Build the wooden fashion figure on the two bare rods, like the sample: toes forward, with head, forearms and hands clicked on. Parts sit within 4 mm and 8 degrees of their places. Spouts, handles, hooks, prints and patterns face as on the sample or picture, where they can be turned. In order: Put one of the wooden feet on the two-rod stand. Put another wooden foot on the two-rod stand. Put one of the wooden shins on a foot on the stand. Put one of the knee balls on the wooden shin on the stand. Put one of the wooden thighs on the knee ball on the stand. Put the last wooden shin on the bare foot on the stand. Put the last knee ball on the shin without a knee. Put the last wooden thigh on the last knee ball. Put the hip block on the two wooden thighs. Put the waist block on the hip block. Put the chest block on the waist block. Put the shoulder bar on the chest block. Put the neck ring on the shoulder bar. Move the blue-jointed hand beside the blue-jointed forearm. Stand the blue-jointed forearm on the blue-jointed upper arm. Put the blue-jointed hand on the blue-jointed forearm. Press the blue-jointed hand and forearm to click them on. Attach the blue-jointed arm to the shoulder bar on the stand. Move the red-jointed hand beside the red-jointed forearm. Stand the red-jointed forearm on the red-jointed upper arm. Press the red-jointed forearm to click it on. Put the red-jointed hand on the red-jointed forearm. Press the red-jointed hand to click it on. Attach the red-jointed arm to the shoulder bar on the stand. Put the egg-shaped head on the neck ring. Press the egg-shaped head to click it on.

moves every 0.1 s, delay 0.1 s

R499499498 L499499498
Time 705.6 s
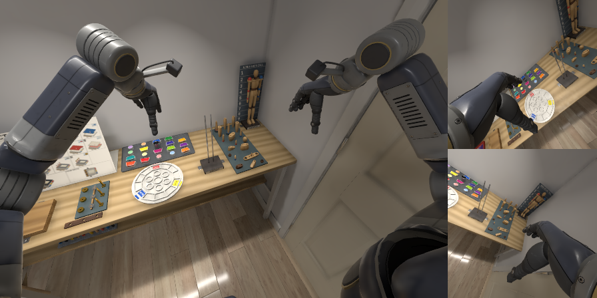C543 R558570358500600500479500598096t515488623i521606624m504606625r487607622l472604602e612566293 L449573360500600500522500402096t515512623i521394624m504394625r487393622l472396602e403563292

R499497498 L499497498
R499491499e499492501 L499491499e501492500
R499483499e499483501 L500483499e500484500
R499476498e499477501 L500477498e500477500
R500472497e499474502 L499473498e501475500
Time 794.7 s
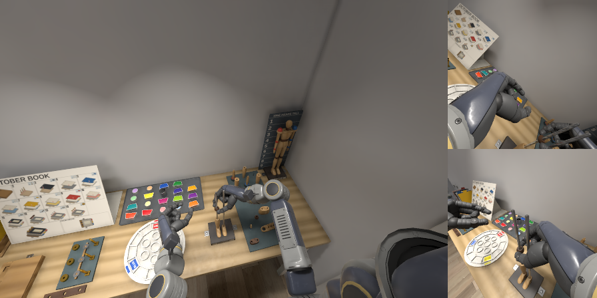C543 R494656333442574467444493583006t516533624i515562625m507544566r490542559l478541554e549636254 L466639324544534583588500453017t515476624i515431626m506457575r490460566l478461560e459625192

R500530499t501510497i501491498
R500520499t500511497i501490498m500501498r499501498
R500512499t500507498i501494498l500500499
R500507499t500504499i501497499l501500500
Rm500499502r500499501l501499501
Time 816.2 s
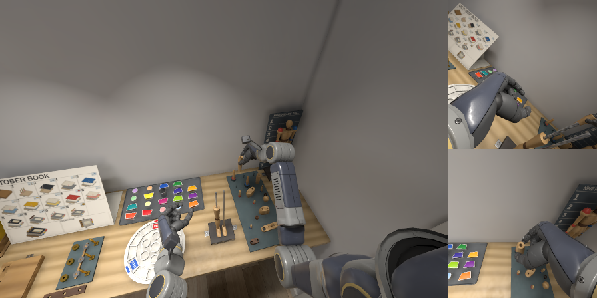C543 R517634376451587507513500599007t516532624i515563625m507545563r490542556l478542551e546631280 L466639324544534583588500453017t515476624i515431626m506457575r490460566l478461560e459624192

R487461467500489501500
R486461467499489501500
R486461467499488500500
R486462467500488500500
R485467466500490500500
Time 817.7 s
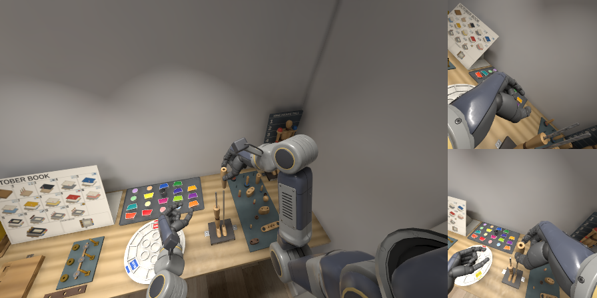C543 R500603334451587490479500598007t516532624i515563625m507545563r490542556l478542551e544630284 L466639324544534583588500453017t515476624i515431626m506457575r490460566l478461560e459625192

hold
R500505498502500500500
R500511497503500500500
R500511497
R500508498
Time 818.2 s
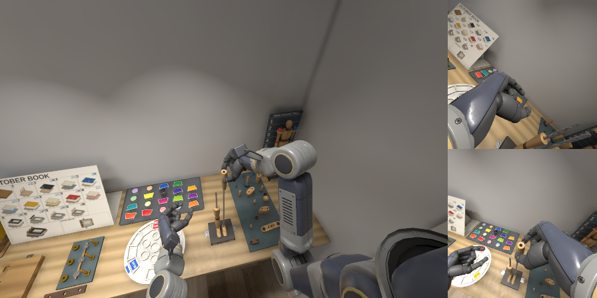C543 R501606334451587492479497598007t516532624i515563625m507545563r490542556l478542551e545631280 L466639324544534583588500453017t515476624i515431626m506457575r490460566l478461560e459625192

R499506499
R499506499
R500506499
R500505499
R500503498
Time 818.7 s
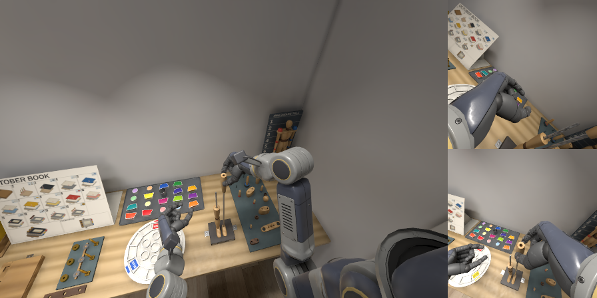C543 R500610334451587492479497598007t516532624i515563625m507545563r490542556l478542551e546633275 L466639324544534583588500453017t515476624i515431626m506457575r490460566l478461560e459625192

hold
Rt500513496r500501500
R500499499
R500500499
R500508499
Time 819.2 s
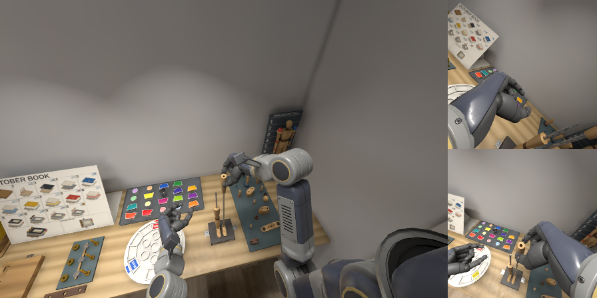C543 R500611333451587492479497598007t515532624i515563625m507545563r490543556l478542551e546633274 L466639324544534583588500453017t515476624i515431626m506457575r490460566l478461560e459625192

R500518499
R500531499
R500543499
R501550498
R501553499
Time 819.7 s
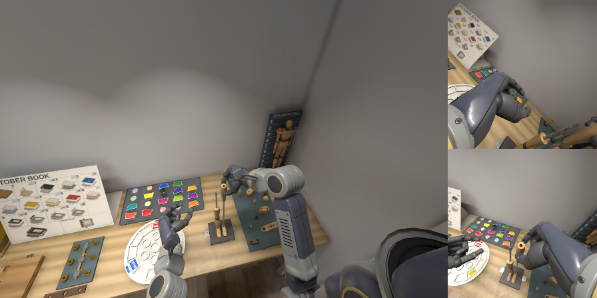C543 R500627334451587492479498598007t515532624i515563625m507545563r490543556l478542551e548636261 L466639324544534583588500453017t515476624i515431626m506457575r490460566l478461560e459625192

R500554499
R500553499
R500553499
R501553499
R500552499
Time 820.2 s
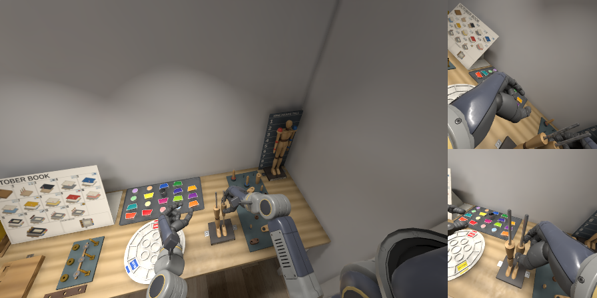C543 R500657334451587491479498598007t515532624i515563625m507545563r490543556l478542551e551636241 L466639324544534583588500453017t515476624i515431626m506457575r490460566l478461560e459625192

R500548499
R500539499
R501528499501500500500
R500517499
R500509499
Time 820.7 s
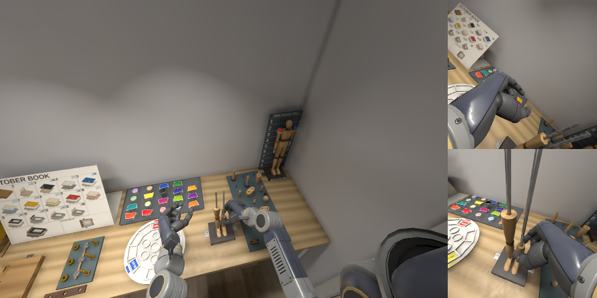C543 R500678333451587492479497598007t515532624i515563625m507545563r490543556l478542551e551635237 L466639324544534583588500453017t515476624i515431626m506457575r490460566l478461560e459625192

hold
hold
R500500499
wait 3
Rt501506498i501494498
Rt500499500i500499500
Rt500498500i500501500
Rt500497500i500503500
Rt500497500i500503500
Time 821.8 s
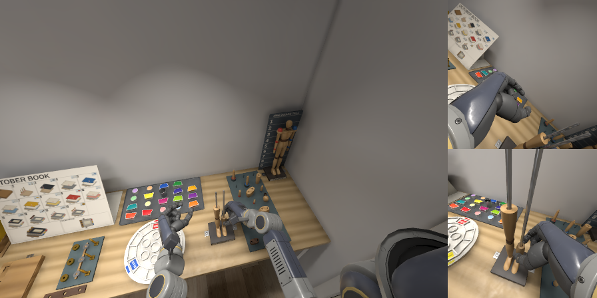C543 R500680333451587492479497598010t515530624i515564625m507545563r490543556l478542551e551635237 L466639324544534583588500453017t515476624i515431626m506457575r490460566l478461560e459625192

Rt500498500
Rt500497500i500502500m500499504r500499502l500499501
Rm500498507r500500504l501498505
R504497500t500497501i500502501m500498508r500499504l500499503
R511493501m499500506r500498506l501499505
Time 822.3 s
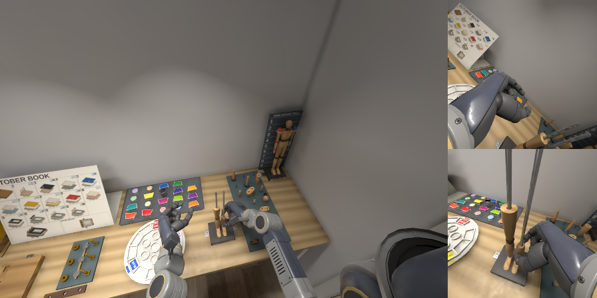C543 R500680333451587492479497598014t515526624i515567625m507544566r490542558l478541553e551635237 L466639324544534583588500453017t515476624i515431626m506457575r490460566l478461560e459625192

R520489503500499500500m499501504r500498505l501499504
R530486505501497500500m500500502r500500503
R531489507501493499500m500500502r500500502l500499502
R524497508502488497500r500500502
R518503509502484496500l500500501
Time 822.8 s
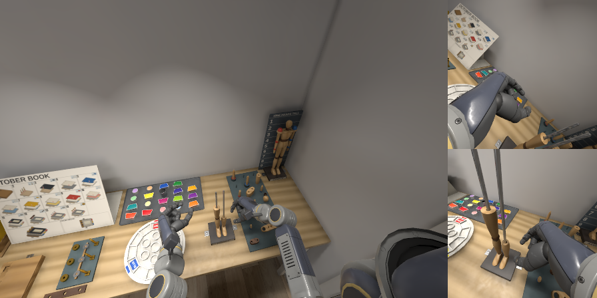C543 R512675336452587491474496596017t514524625i515569626m506543573r490541564l479539559e549635239 L466639324544534583588500453017t515476624i515431626m506457575r490460566l478461560e459625192

R516506509502483496500
R516506508503483496500
R516506508503483496500
R515506508503483496500
R515506508503483496500
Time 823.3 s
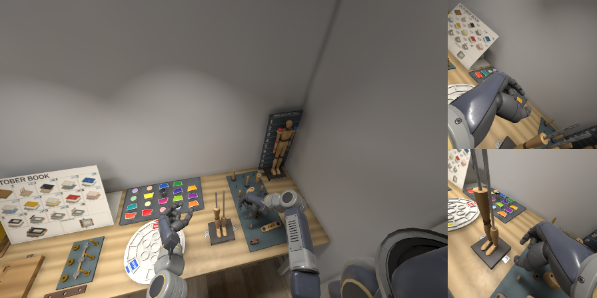C543 R522678340463591481445494583017t514524625i515569626m506543574r490541566l478539559e548636254 L466639324544534583588500453017t515476624i515431626m506457575r490460566l478461560e459625192

R516505507502483496500
R516505507502483496500
R515506507503483496500
R515506507503483496500
R515505508503483496500
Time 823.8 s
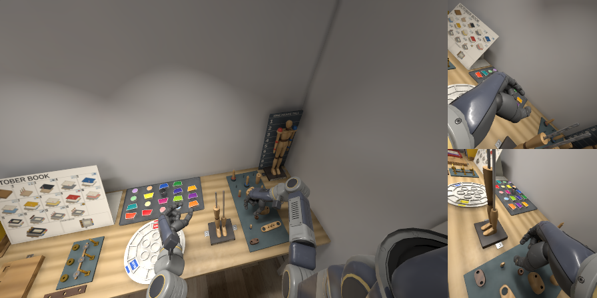C543 R531681345476594476421496561017t514524625i515569626m506543574r490541566l478539559e549635269 L466639324544534583588500453017t515476624i515431626m506457575r490460566l478461560e458625192

R515505508503483496500
R514511506502484496500
R511519503502487497500
R507522500502491498500
R503519498501495499500
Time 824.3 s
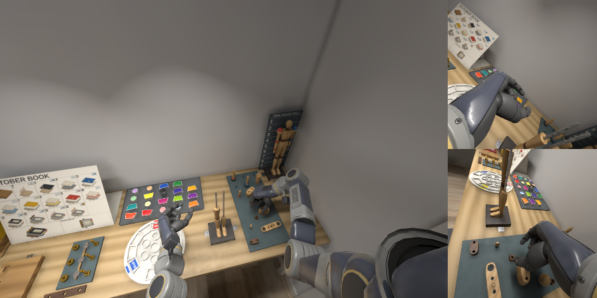C543 R539688348490596475406499535017t514524625i515569626m506543574r490541566l478539559e553630282 L466639324544534583588500453017t515476624i515431626m506457575r490460566l478461560e458624191

R500513498
hold
hold
R500499499
hold
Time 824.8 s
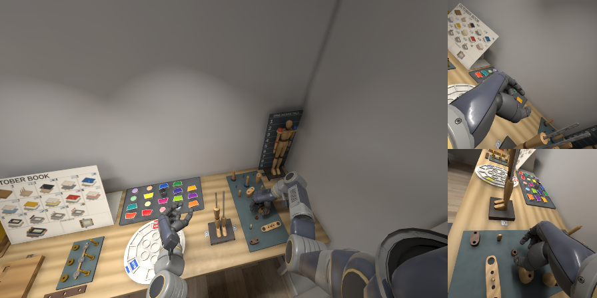C543 R540694348492596475405500530017t514524625i515569626m506543574r490541566l478539559e554629284 L466639324544534583588500453017t515476624i515431626m506457575r490460566l478461560e459624191

hold
R499504499
R498509499
R498513498
R498516497
R499514497
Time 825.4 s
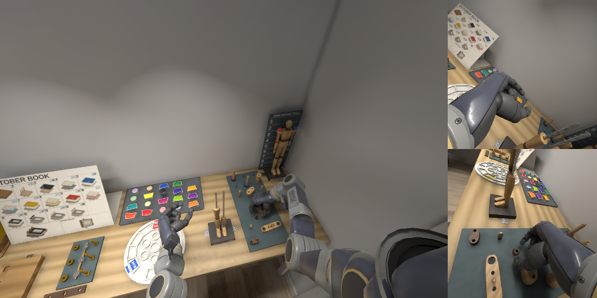C543 R539699348492596475405500530017t514524625i515569626m506543574r490541566l478539559e554629285 L466639324544534583588500453017t515476624i515431626m506457575r490460566l478461560e458624192

R499509498
R500504499501500499500
hold
hold
Rt501506500i500494500
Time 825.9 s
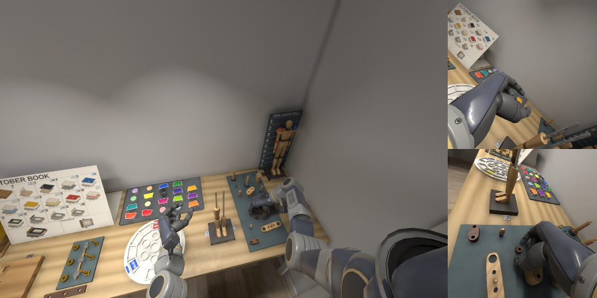C543 R539702348492597476405500530017t514524625i515569626m506543574r490541566l478539559e554629286 L466639324544534583588500453017t515476624i515431626m506457575r490460566l478461560e458624191

Ri500493500
Rt500506500i500493500
Rt500505500i501493500
Rt500505500i501493500
Rt500503499i500496499
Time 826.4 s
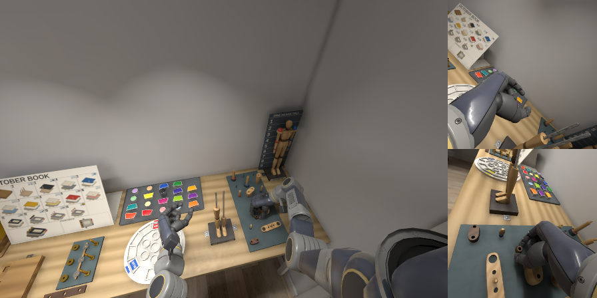C543 R539702348492597476405500530007t515530625i516562626m506543574r490541566l478539559e554629286 L466639324544534583588500453017t515476624i515431626m506457575r490460566l478461560e458624191

Rt501507498i501492497m500500499r500500499l501500499
Rt501511496i502488495m500500497r500500497l501500497
R499498499t501513496
R499491499t501514496i502488496m500500497r500500497
R499483499500501500500m500500497r500500497l501501497
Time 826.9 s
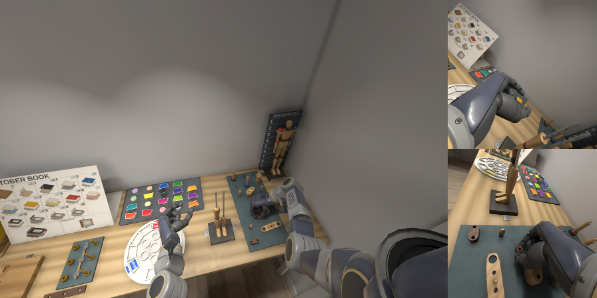C543 R539702347492597475405500531006t515531624i516560625m506543571r490541563l479539557e554629285 L466639324544534583588500453017t515476624i515431626m506457575r490460566l478461560e458624191

R497472498500503500500m500500497
R493462496500506500500t501513496m500500497r500500497
R488455494500510500500m500500497r500501497l500500498
R485452493500513501500
R484451493500514501500m500500497r500501497l500500498
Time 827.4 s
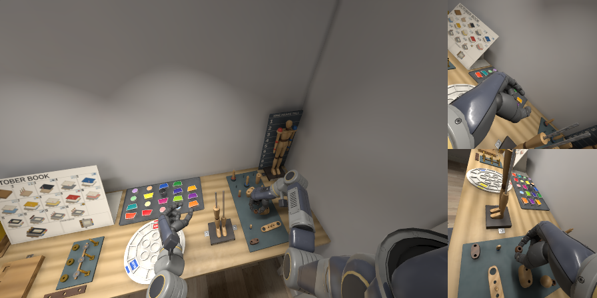C543 R536683346490597477409500542005t515532624i516560626m506544567r490541559l479540553e551632277 L466639324544534583588500453017t515476624i515431626m506457575r490460566l478461560e458624191

R483452493499514500500
R483452493499514500500
R483451493499515501500m500501498r499501499l500501499
R484451493500515501500
R484452493500514500500
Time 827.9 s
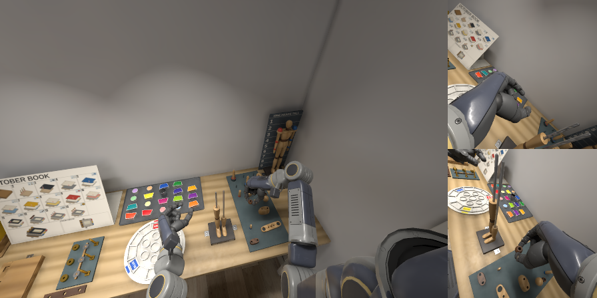C543 R527656343483597481424500565006t515532624i516560626m506544564r490542557l479541552e548635268 L466639324544534583588500453017t515476624i515431626m506457575r490460566l478461560e459625192

R483452493500514500500
R483452493499514500500
R483451493499514501500
R483452493500515501500
R481455492500514500500
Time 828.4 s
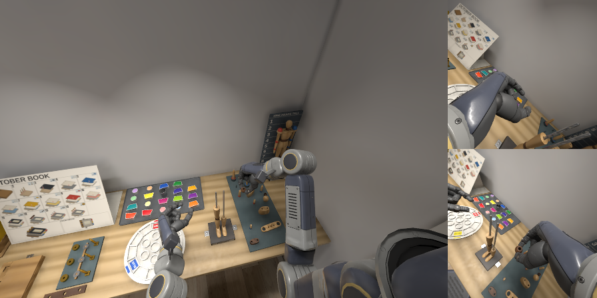C543 R517630340479597486444500583006t515532624i516560626m506545563r490542556l478541551e546634271 L466639324544534583588500453017t515476624i515431626m506457575r490460566l478461560e459625192

R478461491500512500500
R472475489500509500500
R468489488499505500500t502512497r500501499l500501500
R473498490499502501500
R482502493500501501500
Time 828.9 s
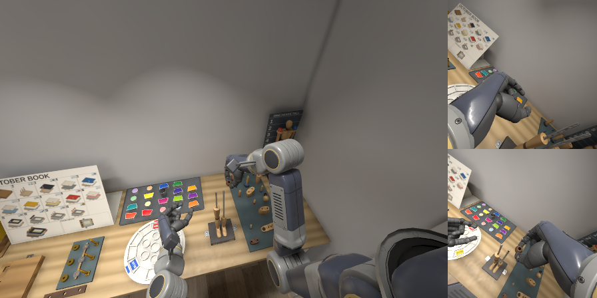C543 R503616335477597489459500591006t515532624i516560626m506545563r490543556l478542551e542631279 L466639324544534583588500453017t515476624i515431626m506457575r490460566l478461560e459625192

R492503496
hold
hold
hold
hold
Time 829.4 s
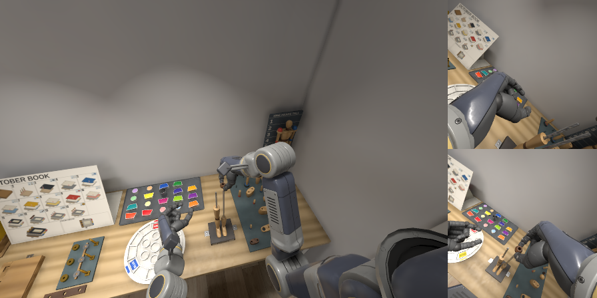C543 R500617334476597489459500591006t516532625i516560626m506545563r490543556l478542551e541632278 L466639324544534583588500453017t515476624i515431626m506457575r490460566l478461560e459625192

R500506498500499499500
R501511498500499498500
R501511498
R501508499
R501507499
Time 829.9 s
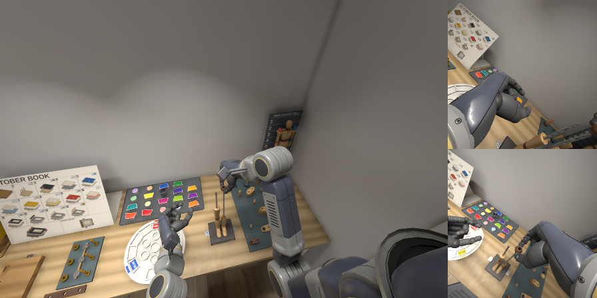C543 R500621334478597489459501591006t516532625i516560626m506545563r490543556l478542551e542633275 L466639324544534583588500453017t515476624i515431626m506457575r490460566l478461560e459625192

R500506499
R500505499
R500505498
R500503499
hold
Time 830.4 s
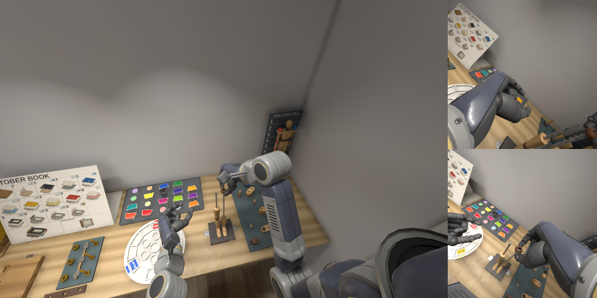C543 R500624334478597489459501591006t516532625i516560626m506545563r490543556l478542551e543634271 L466639324544534583588500453017t515476624i515431626m506457575r490460566l478461560e459625192

hold
R500506499
R500515499
R500527498
R500535498
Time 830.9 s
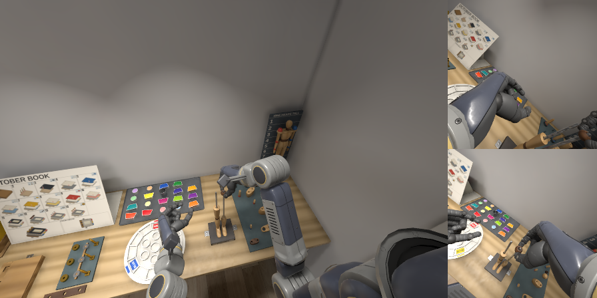C543 R500629334478597489459501591006t516532625i516560626m506545563r490543556l478542551e544635268 L466639324544534583588500453017t515476624i515431626m506457575r490460566l478461560e459625192

R500542498
R500546499
R500548499
R500547499
R500544499
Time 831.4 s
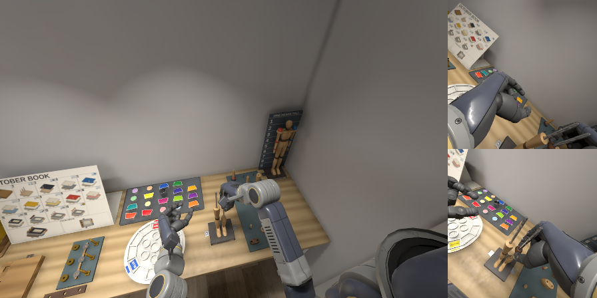C543 R500654334478597489458501591006t516532625i516560626m506545563r490543556l478542551e549636252 L466639324544534583588500453017t515476624i515431626m506457575r490460566l478461560e458625192

R500540499
R500530499
R500520499
R500512498
R500507498
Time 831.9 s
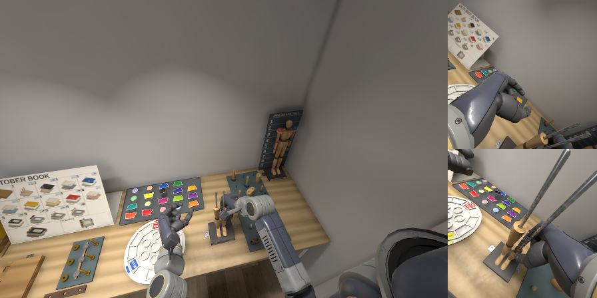C543 R500671334478597489459501591006t516532625i516560626m506545563r490543556l478542551e551636246 L466639324544534583588500453017t515476624i515431626m506457575r490460566l478461560e459625192

R500503499
hold
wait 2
R500500500
hold
R500500499
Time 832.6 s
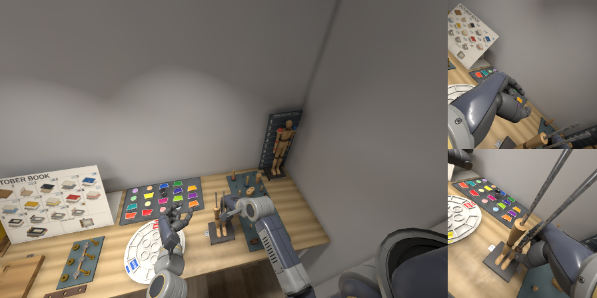C543 R500672334478597489459501591006t516531625i516560626m506545563r490543556l478542551e551636245 L466639324544534583588500453017t515476624i515431626m506457575r490460566l478461560e459625192

hold
R500500499
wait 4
Rt500507498i500494498
Rt500501500i500499500
Rt500498500i500501500
Rt500497500i500503500
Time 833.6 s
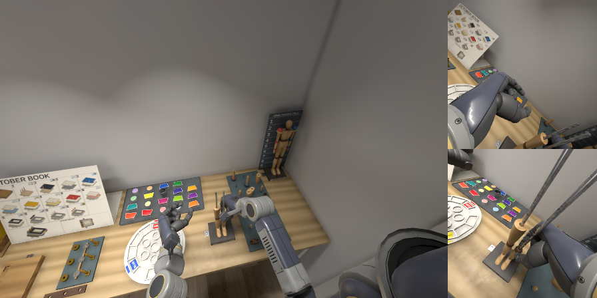C543 R500672334478597489459501591007t516531625i516561626m506545563r490543556l478542551e551636245 L466639324544534583588500453017t515476624i515431626m506457575r490460566l478461560e459625192

Rt500496500i500504500
Rt500493500i500508500m500500502r500499502l500499501
Rt500492500i500509500m500499505r501497503l501498505
Rt499495500i499507500m500500506r500499505l500499503
Rm500500506r500499503l501499506
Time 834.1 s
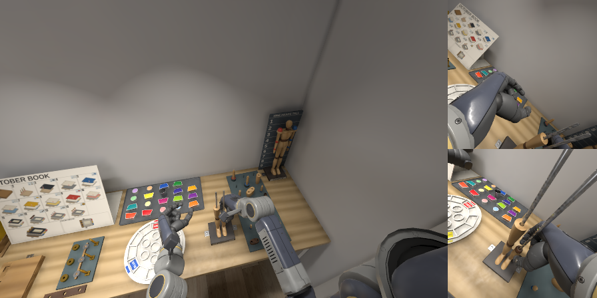C543 R500672334478597489459501591020t516522625i516570626m506544566r490541558l478540554e551636245 L466639324544534583588500453017t515476624i515431626m506457575r490460566l478461560e459625192

Rm500500506r500500502l501499504
Rm500500502r500501504
Rm500500502r500500504
Rm500500502l500500501
Rm500500502l500500501
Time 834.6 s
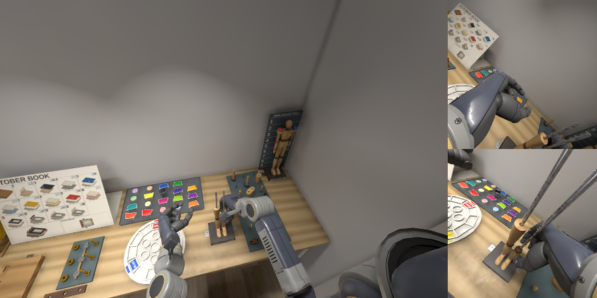C543 R500672334478597489459501591022t515521625i515573626m506544572r490541564l479539558e551636245 L466639324544534583588500453017t515476624i515431626m506457575r490460566l478461560e459625192

R503498501r500499501
R509495503m500500501r500499501
R518490508500501500500
R527486513500502500500r500500501
R532489520500505503500
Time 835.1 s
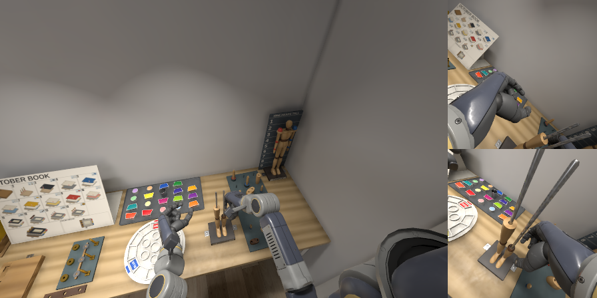C543 R506669337478597489460501591022t515521625i515573626m506544574r490540566l479539559e550636246 L466639324544534583588500453017t515476624i515431626m506457575r490460566l478461560e459625192

R533496526500510506500
R532502528500513507500
R531504529501515508500
R530506529501515508500
R530506529501515508500
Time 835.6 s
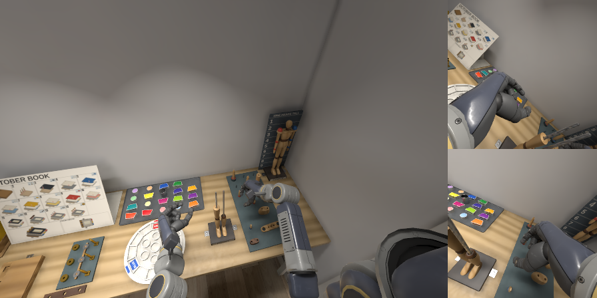C543 R523668352465593496480497598022t515521625i515573626m507544574r490540566l479539559e548636252 L466639324544534583588500453017t515476624i515431626m506457575r490460566l478461560e458625192

R531505529501516508500
R531505529501516508500
R530505528501515509500
R530505528501515508500
R529505529501515508500
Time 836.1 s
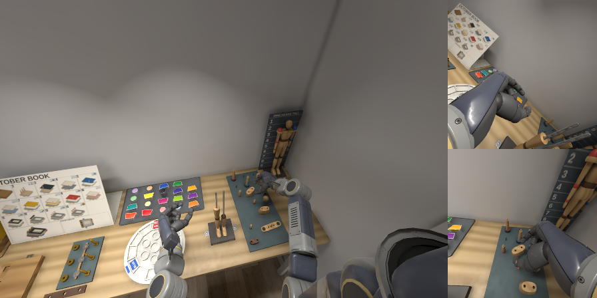C543 R539671369450586509510495599022t515521625i515573626m507544574r490540566l479539559e547636262 L466639324544534583588500453017t515476624i515431626m506457575r490460566l478461560e458625192

R529505529501516508500
R530505528500516508500
R529505528500515508500
R523508527501514507500
R512515525501511506500
